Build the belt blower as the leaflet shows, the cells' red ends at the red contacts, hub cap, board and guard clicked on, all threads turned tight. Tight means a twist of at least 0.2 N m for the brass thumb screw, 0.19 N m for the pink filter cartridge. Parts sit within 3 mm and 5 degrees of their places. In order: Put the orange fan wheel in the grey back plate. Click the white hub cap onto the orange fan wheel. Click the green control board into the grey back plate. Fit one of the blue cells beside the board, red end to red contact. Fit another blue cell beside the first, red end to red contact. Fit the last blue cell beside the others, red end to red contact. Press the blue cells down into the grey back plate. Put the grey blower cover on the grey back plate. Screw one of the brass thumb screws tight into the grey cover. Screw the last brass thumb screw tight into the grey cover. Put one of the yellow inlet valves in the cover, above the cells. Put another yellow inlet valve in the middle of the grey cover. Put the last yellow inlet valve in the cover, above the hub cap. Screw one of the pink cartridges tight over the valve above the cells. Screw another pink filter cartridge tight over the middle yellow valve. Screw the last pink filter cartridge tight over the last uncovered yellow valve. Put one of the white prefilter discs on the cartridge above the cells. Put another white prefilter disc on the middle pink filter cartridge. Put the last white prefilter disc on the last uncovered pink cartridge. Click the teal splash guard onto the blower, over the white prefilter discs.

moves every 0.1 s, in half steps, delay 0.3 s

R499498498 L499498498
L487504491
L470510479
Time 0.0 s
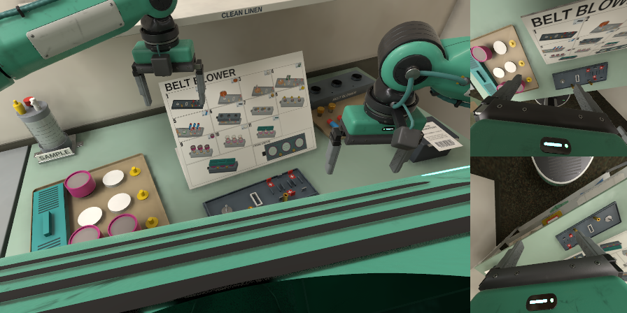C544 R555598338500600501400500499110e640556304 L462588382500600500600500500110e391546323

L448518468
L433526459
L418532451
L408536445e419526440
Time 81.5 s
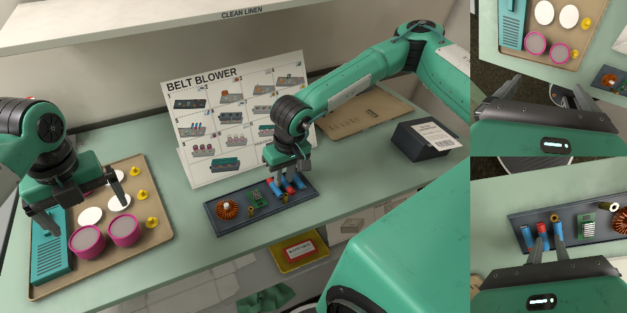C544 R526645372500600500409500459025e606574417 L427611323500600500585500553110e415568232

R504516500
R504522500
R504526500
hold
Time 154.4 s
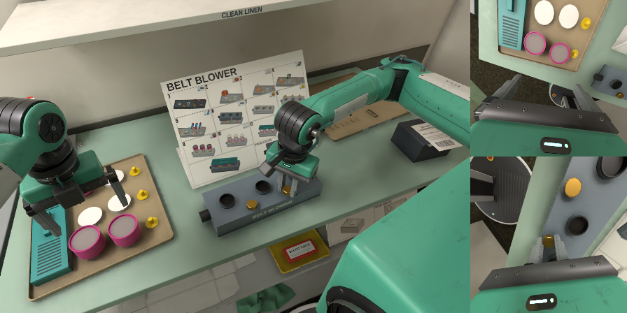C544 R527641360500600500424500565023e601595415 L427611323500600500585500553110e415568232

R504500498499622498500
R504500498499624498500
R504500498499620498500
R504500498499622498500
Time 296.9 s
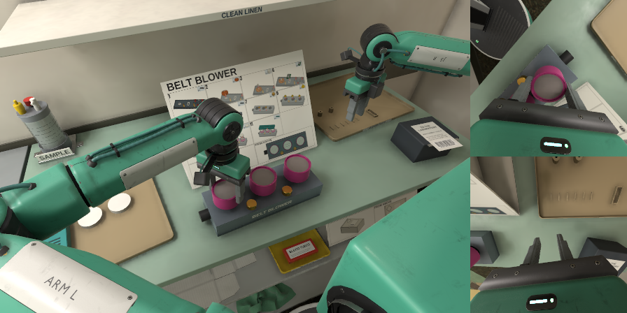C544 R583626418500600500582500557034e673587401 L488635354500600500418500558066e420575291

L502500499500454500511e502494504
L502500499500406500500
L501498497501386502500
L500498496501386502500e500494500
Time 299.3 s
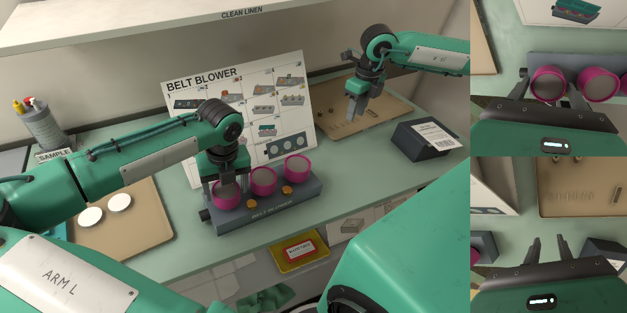C544 R583627418500600500582500557034e673586401 L488635354500600500593500537077e421571291

L501498497501386502500
L501498497503384501500
L501498497502384499500e503492501
L499498498502392499500
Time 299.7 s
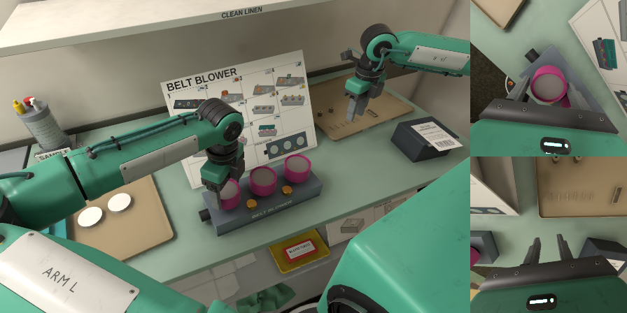C544 R583627418500600500582500557034e673586401 L488635354500600499536501593077e421570291

L499498498500432500500
L501500497500474500500
hold
hold
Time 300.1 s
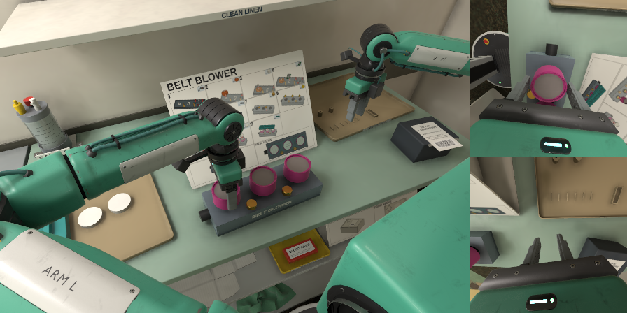C544 R583627418500600500582500557034e673587401 L488635354500600500466500594077e421568291

L498498496500546500486
L498498496500592500500
L499498498500614500500e501504502
L499498498500614500500
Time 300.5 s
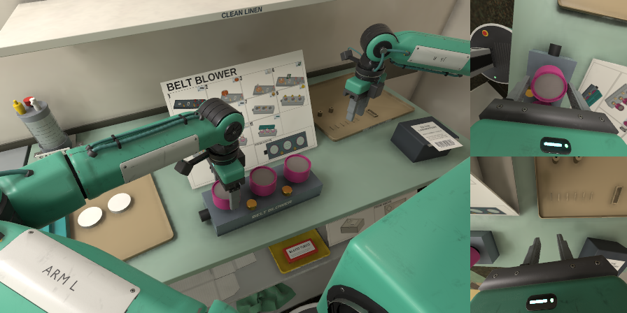C544 R583627418500600500582500557034e673587401 L488635354500600500458500591073e421568291

L499498498500616500495
L499498498498616501500e499508503
L499498498498616501500
L501498497498616501500e503500505
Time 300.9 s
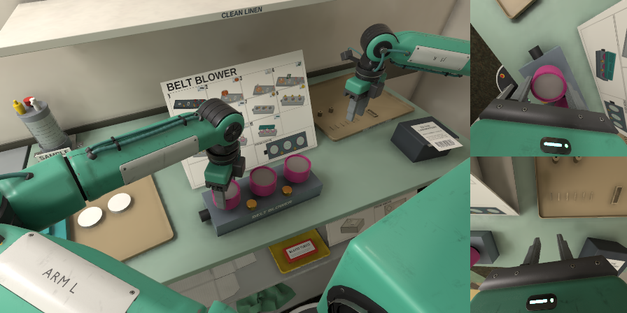C544 R583627418500600500582500557034e673587401 L488635354500600500536500593067e421570291

L501498497498614501500
L501498497498616501500
L501498497498616501500e503502505
L501498497498614501500
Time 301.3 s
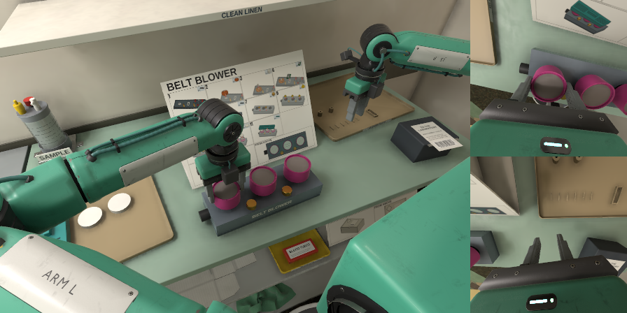C544 R583627418500600500582500557034e673586401 L488635354500600500589500545067e420571291

L501498497500616500500
L501498497500616500500e502504504
L501498497500616500500
L501498497500614500500
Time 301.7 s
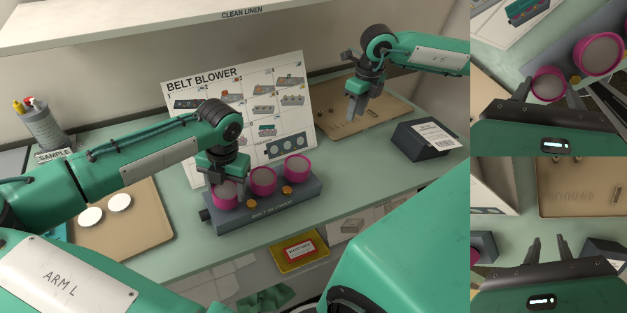C544 R583627418500600500582500557034e673587401 L488635354500600500589500454067e420572291

L501498497500616500500e501502502
L501498497500616500500
L501498497500616500500
L501498497500610500500
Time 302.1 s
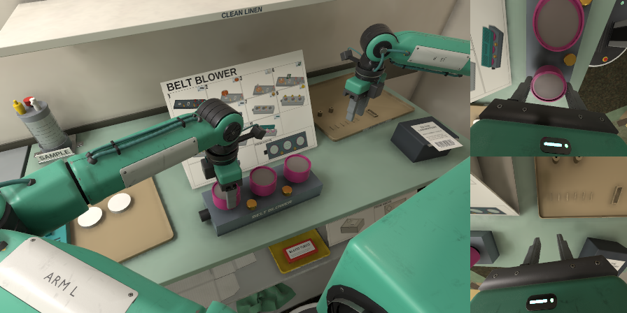C544 R583627418500600500582500557034e673587401 L488635354500600500536500407067e420573291

L501498497500584500500e501498502
L501498497500556500500
L501498497500542500500
L501498497500538500500
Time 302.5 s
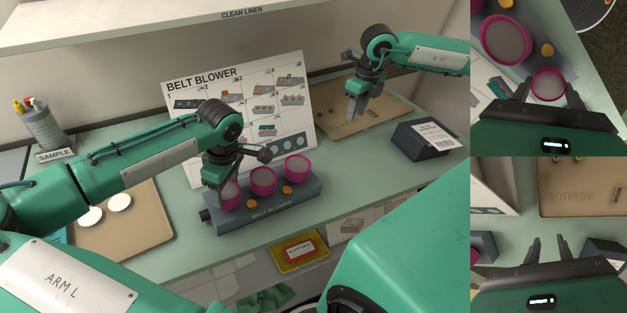C544 R583627418500600500582500557034e673587401 L488635354500600500449500414067e420574291

L501498497500538500500
L501498497500542500500
L501498497500568500500
L501498497500596500500e501500502
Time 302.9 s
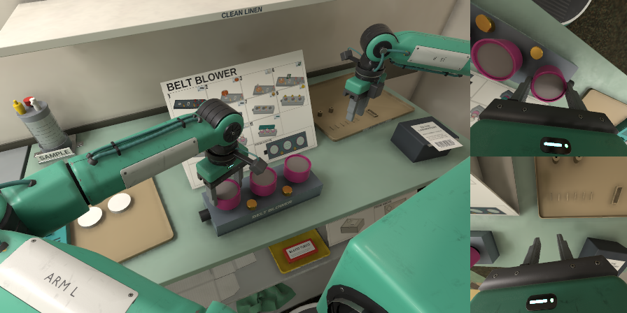C544 R583627418500600500582500557034e673587401 L488635354500600500425500434067e420574291

L501498497500612500500
L500498496498614501500
L500498496498614501500e502502504
L501498497500606500500
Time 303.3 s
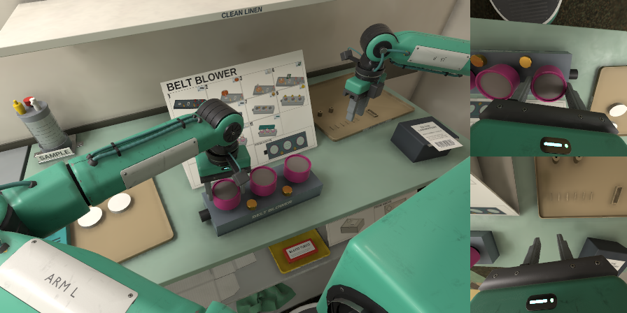C544 R583627418500600500582500557034e673587401 L488635354500600500403500474067e420574291

L501498497500570500500
hold
hold
L499498498500500500500
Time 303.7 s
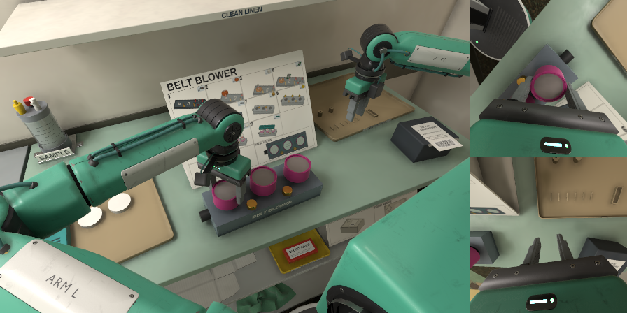C544 R583627418500600500582500557034e673587401 L488635354500600500419500558067e420575291

hold
L499498498500492500510
L499498498500452500500
L500500496500406500500e500494500
L500500496501384502500
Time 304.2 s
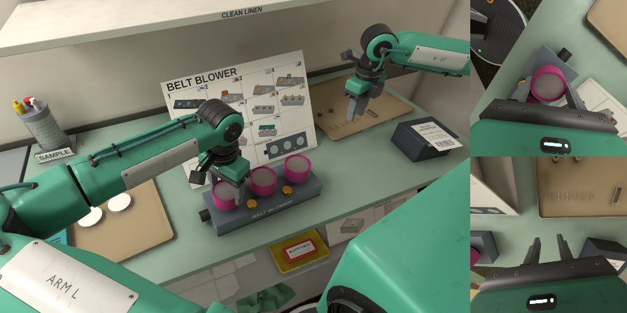C544 R583626418500600500582500557034e673587401 L488635354500600500421500562067e420575291

L499498498501380502500
L500498500500378500500
L499498498502378499500e499498498
L501498497502376499500
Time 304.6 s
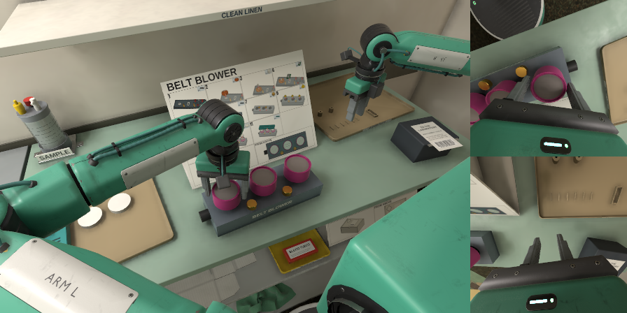C544 R583627418500600500582500557034e673586401 L488635353500600500400500500077e420574291

L501498497500376500500e501494502
L501498497500378500500
L499498498501378502500
L499500498500378500500e500494500
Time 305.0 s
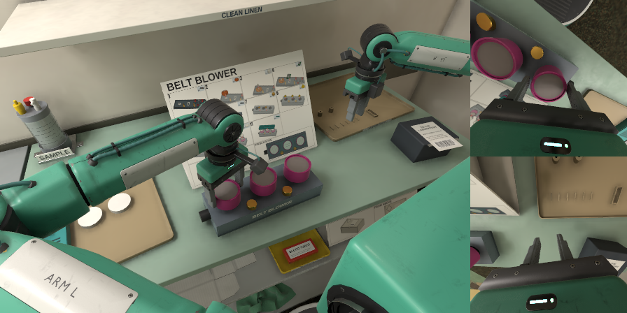C544 R583627418500600500582500557034e673586401 L488635354500600500437500423077e420574291

L501500497500378500500
L501498497500378500500
L501498497500376500500
L499498498502378499500e503494501
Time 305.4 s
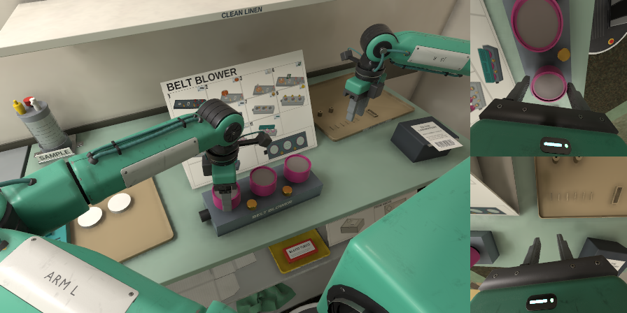C544 R583627418500600500582500557034e673586401 L488635354500600500508500400077e420573291

L499500498501386502500
L498498496500428500500
L501498497500474500500
hold
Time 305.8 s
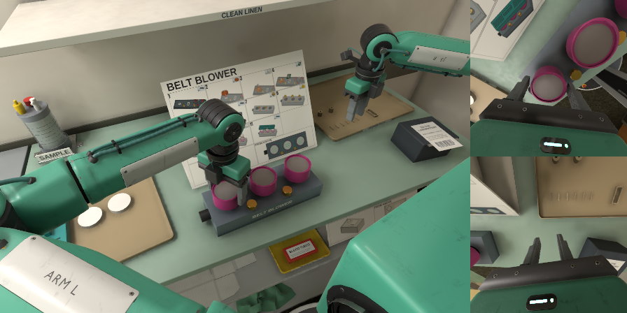C544 R583627418500600500582500557034e673587401 L488635354500600500583500444077e421572291

L501498497500500500500
L499498498500500500485
hold
hold
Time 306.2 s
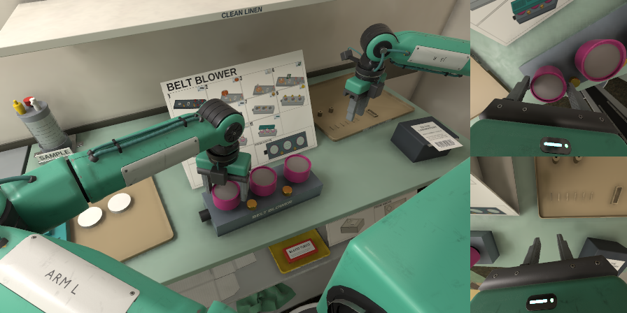C544 R583626418500600500582500557034e673587401 L488635354500600500596500473077e421572292

hold
hold
L501498497500500500494
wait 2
L499500498500532500500
L499500498500562500500
L499502498500576500500e501502502
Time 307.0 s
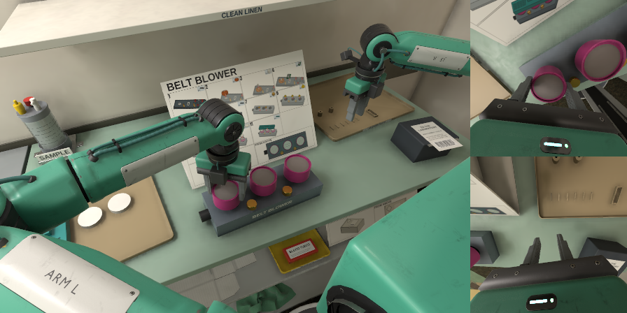C544 R583627418500600500582500557034e673587401 L488635354500600500596500473067e421572292

L499502498500578500500
L499504498500576500500
L499504498500574500500
L499504498500562500500
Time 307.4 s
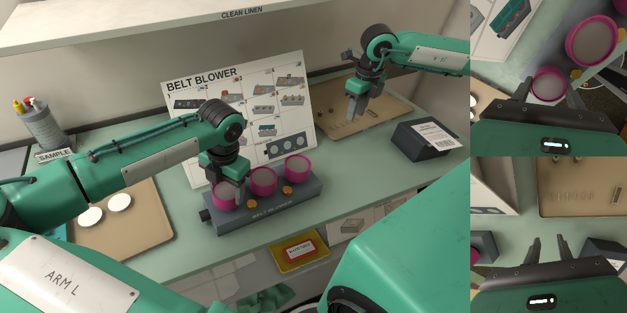C544 R583626417500600500582500557034e673587401 L488635354500600500577500436067e421572292

L499504498500546500500e501500502
L499504498500530500500
L499504498500518500500
L499504498500514500500
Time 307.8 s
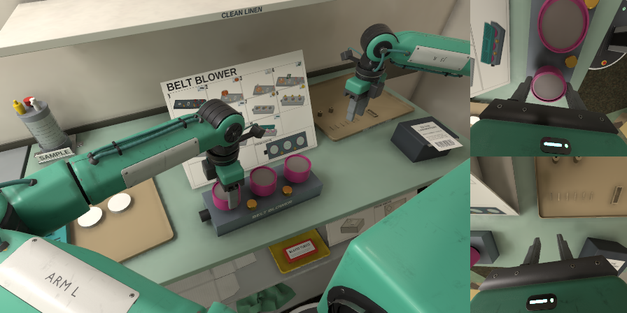C544 R583627417500600500582500557034e673587401 L488635354500600500538500407067e420573291

L499504498500512500500
L499504498500512500500
L499504498500514500500
L499504498500522500500
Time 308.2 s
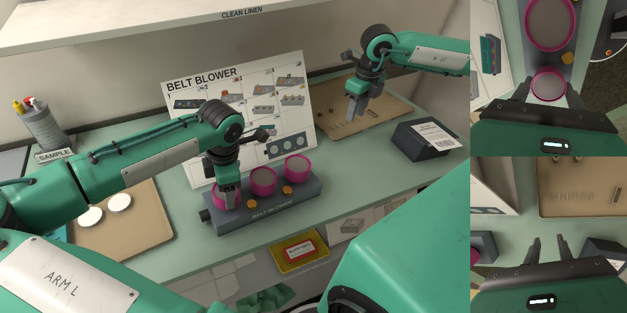C544 R583627417500600500582500557034e673587401 L488635354500600500524500403067e420573291

L499504498500532500500
L499504498500538500500
L499504498498536501500
L499498498500496500500
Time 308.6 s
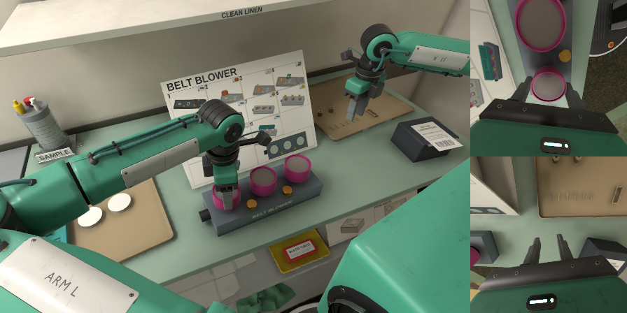C544 R583627418500600500582500557034e673587401 L488635354500600500510500401067e420573291

hold
L499498498500488500500
hold
hold
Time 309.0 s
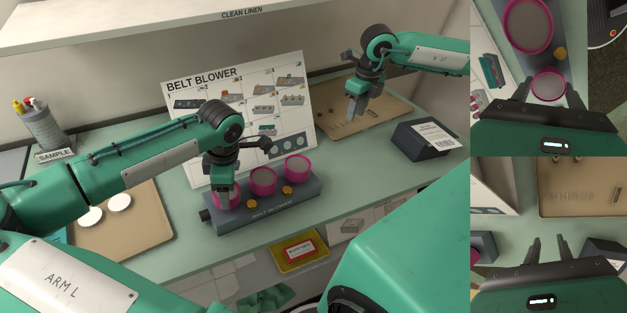C544 R583627418500600500582500557034e673587401 L488635354500600501500501400067e420574291

L499502498
L499506498500500500500
L499506498500510500500
L499506498500522500500
L499506498500528500500
L499506498500528500500
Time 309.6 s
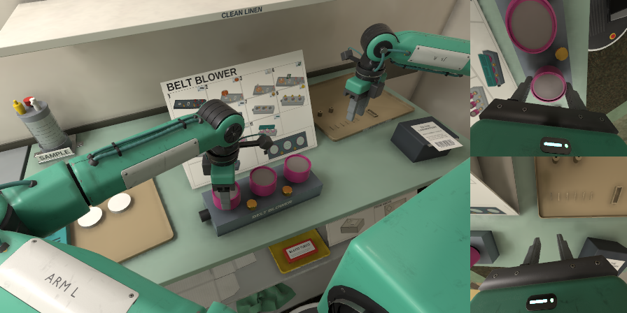C544 R584626417500600500582500557034e673586401 L488635354500600501501501400067e420574291

L499506498500520500500
hold
hold
L499502498500502500510
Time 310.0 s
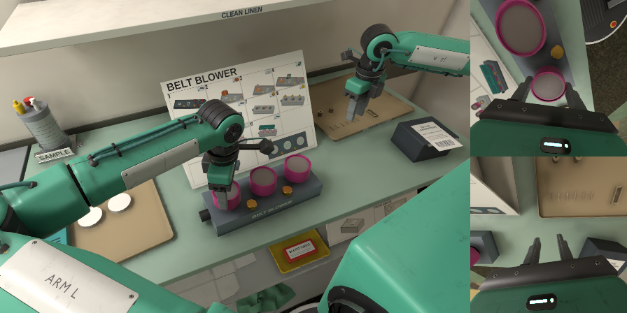C544 R583627417500600500582500557034e673587401 L488635354500600501483501401067e420574291

L499500498
hold
hold
hold
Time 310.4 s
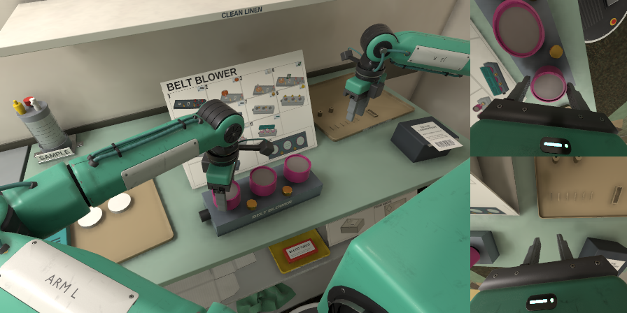C544 R583627418500600500582500557034e673587401 L488636354500600500482500402077e420574291

L501496497
hold
hold
hold
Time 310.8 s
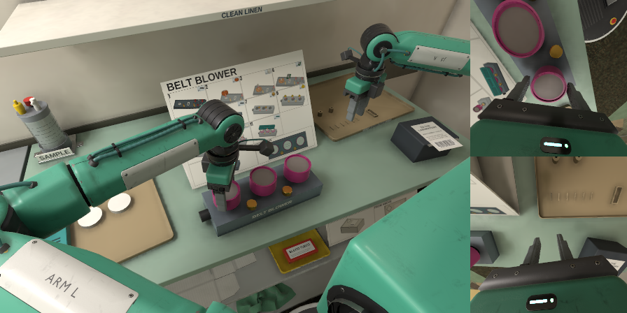C544 R583626418500600500582500557034e673587401 L488635354500600500481500402077e420575291

L501480497
L496460497500498500500e500474496
L471450501500488500500
L441454502500472500500
L408478508500448500500
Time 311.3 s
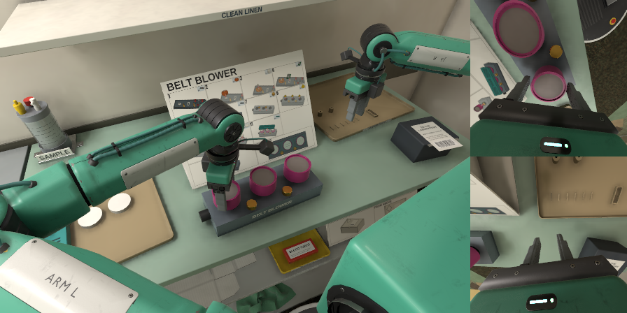C544 R583627418500600500582500557034e673587401 L488634354500600500481500402077e420574291

L385500510500428500500
L376518512500414500500
L378526511500408500500e485510447
L385532510500406500500
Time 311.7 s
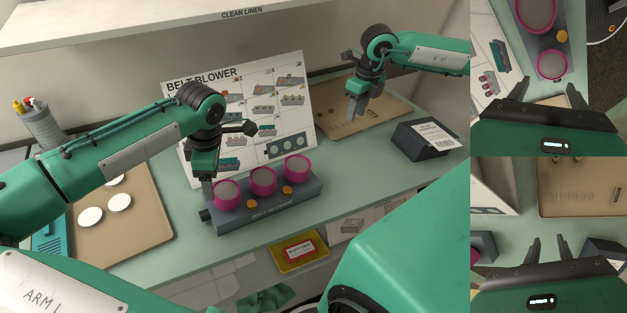C544 R584627418500600500582500557034e673587401 L477626355500600500502500400077e418570284

L387532511500404500500
L390534512501406502500
L385538512501408502500e496518487
L389540510500418500500e497512490
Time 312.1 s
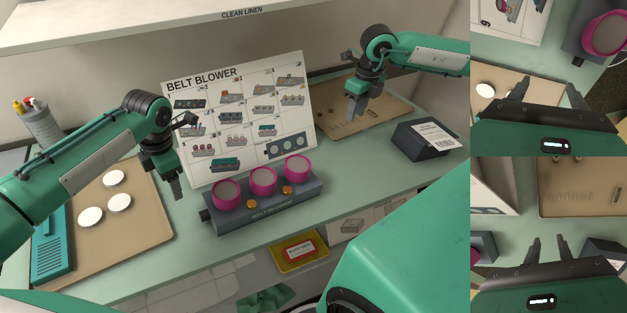C544 R583627417500600500582500557034e673587401 L455630357500600500555500416077e415572272

L397540508500432500500
L417538508501450502500
L438532506501466502500
L468518502501482502500
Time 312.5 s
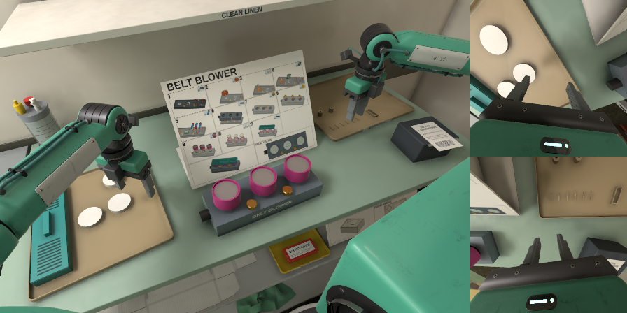C544 R583626418500600500582500557034e673587401 L428639360501600499597499476077e414576268

hold
hold
L502498499
L500498500500500500495
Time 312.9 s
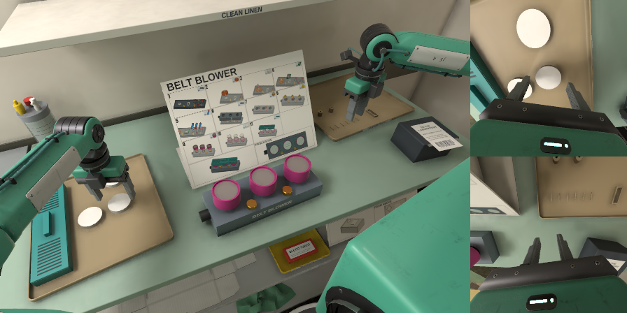C544 R583626418500600500582500557034e673587401 L414646361501600499600499504077e414579269

hold
hold
hold
hold
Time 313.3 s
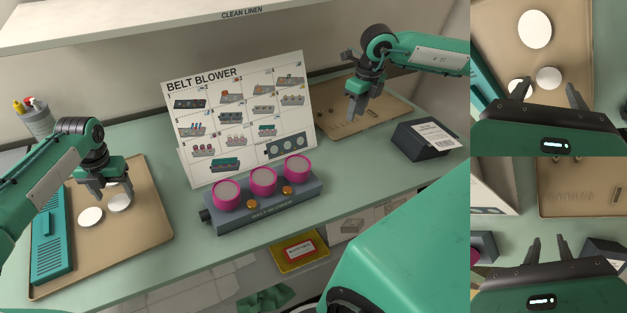C544 R583626417500600500582500557034e673587401 L414646361500600500600500504072e414579269

L501498497
hold
L504498498
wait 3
L499498498
hold
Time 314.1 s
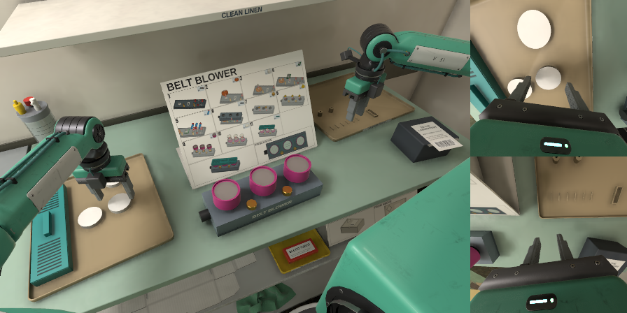C544 R583626417500600500582500557034e673587401 L414646361500600500600500504072e414579269

hold
hold
L501514497
L499530498503500501500
L499534498
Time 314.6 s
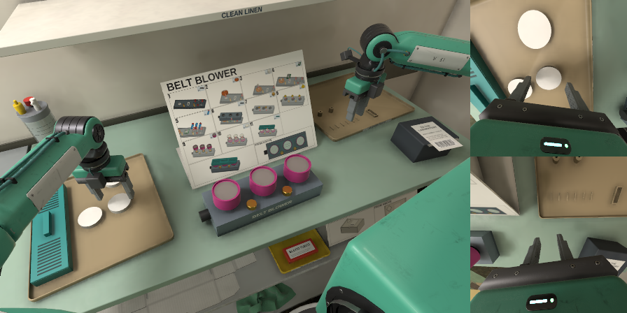C544 R583626417500600500582500557034e673587401 L414646361500600500600500504072e414579269

L499528498
L502514499
hold
hold
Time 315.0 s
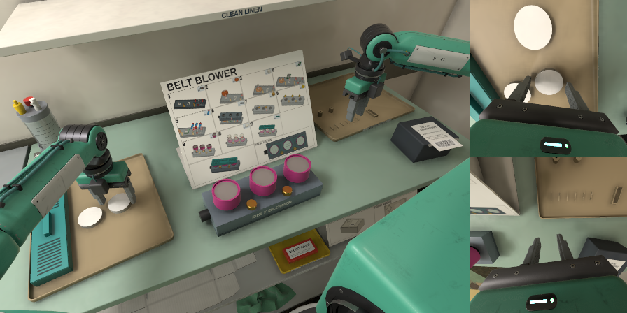C544 R583626418500600500582500557034e673587401 L414651361500600500600500504072e414581269

hold
L499498498500500500484
hold
L501498497
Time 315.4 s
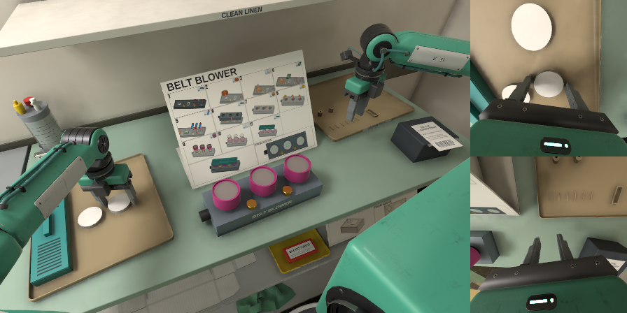C544 R583626417500600500582500557034e673587401 L414653361500600501600500504072e414582269

hold
L502494499
L506474499
L515452499e501476502
L543440501500498500500
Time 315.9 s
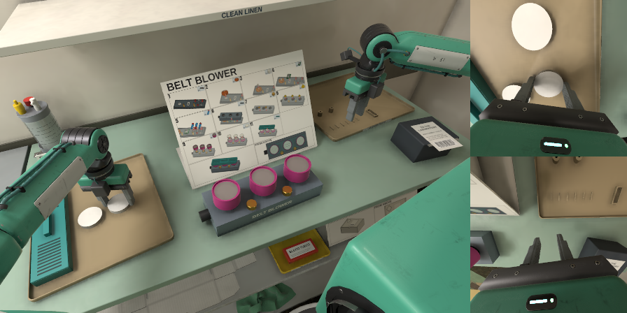C544 R583626417500600500582500557034e673587401 L414653361500600501600500504059e414582269

L572438505500494500500
L599444507500492500500
L614448509500490500500
L623456511500490500500e511480546
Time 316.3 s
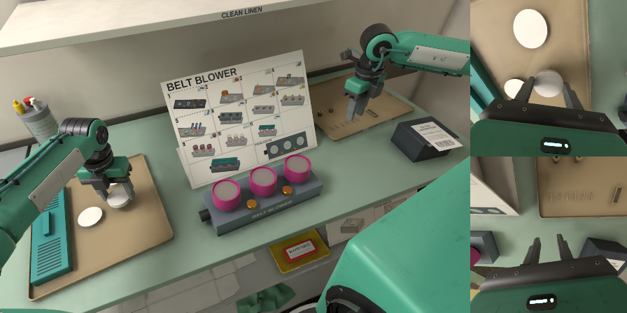C544 R583626417500600500582500557034e673587401 L418645361500600501600500505059e414578269

L625462510499488498500e515476553
L628468511499488498500e518478560
L628470511500488500500e521484565
L627474509500486500500e526484570
